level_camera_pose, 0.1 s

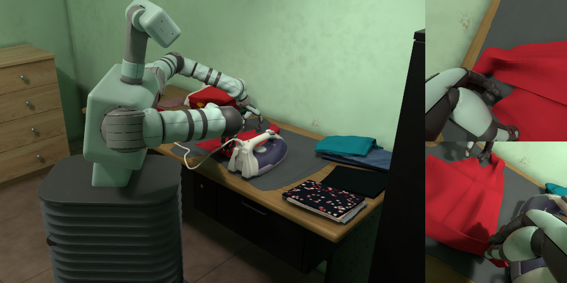R 46 735 1497, -16 98 15, 87 7 48, 0, tips 12 36 105, 19 45 106, 4 40 105. L 168 756 1762, -14 99 -4, -96 -15 -24, 50, tips 12 -8 104, 18 -70 105, 3 -70 106. Camera 788, 0 42 91, 100 1 0
R511684624484598515587507548000t500500500i500500500m500500500 L542689690486599496404485476050t500500500i500500500m500500500

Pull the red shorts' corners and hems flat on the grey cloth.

Rt507544469i495467480m501488492 L542691691486599496404486476050i501499500m500500501
